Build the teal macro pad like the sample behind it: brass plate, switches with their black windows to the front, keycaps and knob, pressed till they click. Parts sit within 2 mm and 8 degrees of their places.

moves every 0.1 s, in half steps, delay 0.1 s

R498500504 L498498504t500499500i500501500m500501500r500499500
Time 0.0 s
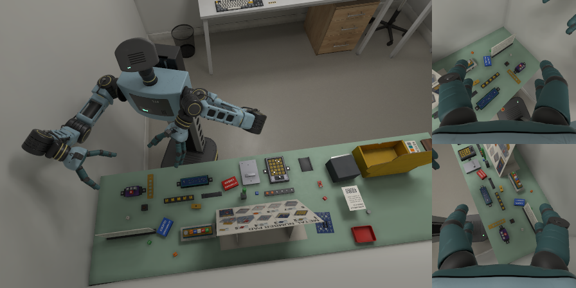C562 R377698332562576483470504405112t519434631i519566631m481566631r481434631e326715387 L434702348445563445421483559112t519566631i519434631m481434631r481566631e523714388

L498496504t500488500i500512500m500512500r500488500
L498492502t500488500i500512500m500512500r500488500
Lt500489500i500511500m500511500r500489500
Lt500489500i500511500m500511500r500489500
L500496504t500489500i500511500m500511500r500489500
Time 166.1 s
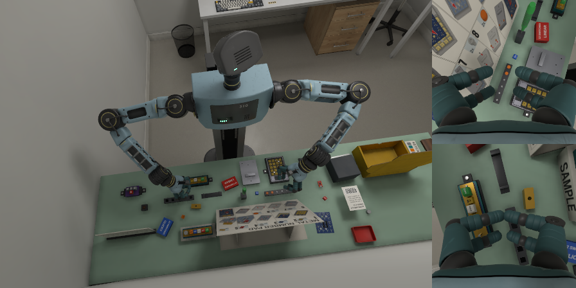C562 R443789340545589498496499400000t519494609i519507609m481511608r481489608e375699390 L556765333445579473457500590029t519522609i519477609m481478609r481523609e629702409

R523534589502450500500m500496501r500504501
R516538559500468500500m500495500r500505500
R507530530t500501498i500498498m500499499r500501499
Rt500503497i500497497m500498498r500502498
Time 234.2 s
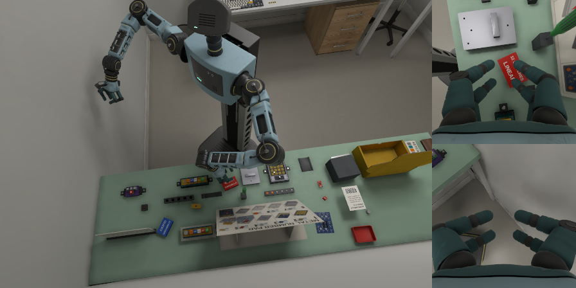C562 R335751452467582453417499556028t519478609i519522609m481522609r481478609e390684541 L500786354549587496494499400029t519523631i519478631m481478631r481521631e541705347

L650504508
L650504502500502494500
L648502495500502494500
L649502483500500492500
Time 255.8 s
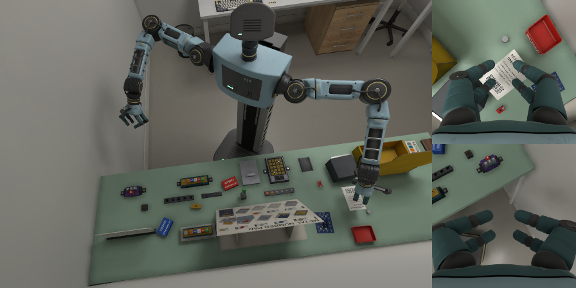C562 R374751411477582447408499539028t519478609i519522609m481522609r481478609e410684509 L654774314531594482449500414029t519522631i519478631m481477631r481522631e632682390

L607554426500480500500
L582576443498482498500
L558590460498484498500
L533586479
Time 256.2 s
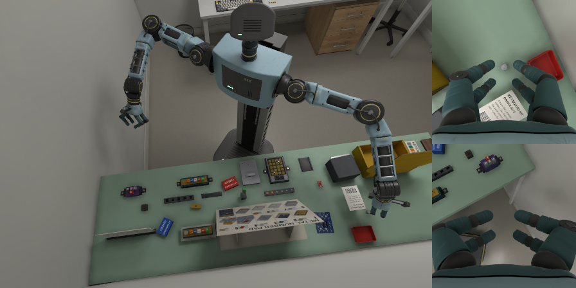C562 R374751410477582447408499539028t519478609i519522609m481522609r481478609e410684509 L667787305531594486458500409029t519522631i519478631m481477631r481522631e627694376

L516570491498494496500
L506544498
hold
hold
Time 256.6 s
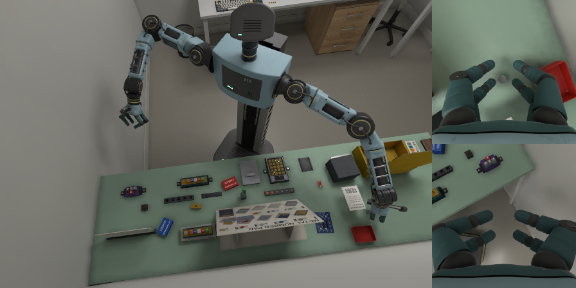C562 R374751410477582447408499539028t519478609i519522609m481522609r481478609e410684509 L668794304533593486460500409029t519522631i519478631m481477631r481522631e623701370

hold
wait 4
L498498504
hold
hold
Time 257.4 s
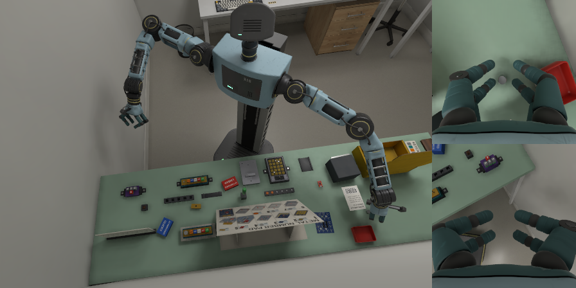C562 R374751410477582447408499539028t519478609i519522609m481522609r481478609e410684509 L668794304533593485460500409029t519522631i519478631m481477631r481522631e623701370

hold
L500504506
L500508508
L500516508
L500520506
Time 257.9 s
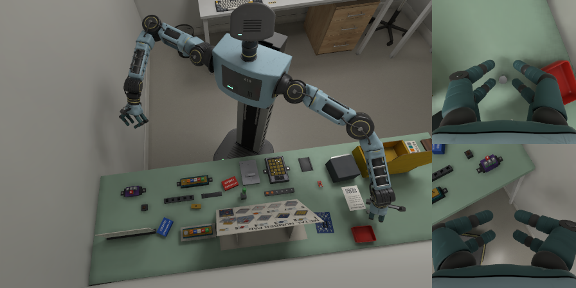C562 R374751410477582447408499539028t519478609i519522609m481522609r481478609e410684509 L668795304533593485460500408029t519522631i519478631m481477631r481522631e623701370

L502524504
L502524504
L500520502
L500512502
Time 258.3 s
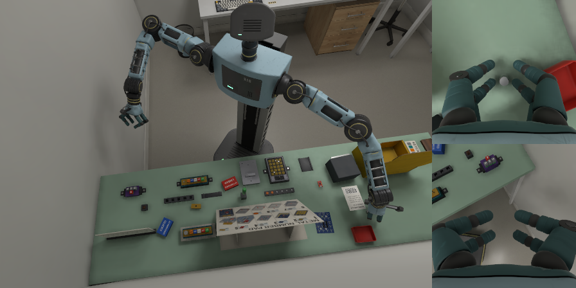C562 R374751410477582447408499539028t519478609i519522609m481522609r481478609e410684509 L668799305533593486460500409029t519522631i519478631m481477631r481522631e621704369

hold
hold
hold
Lt500496500i500504500m500504500r500495500
hold
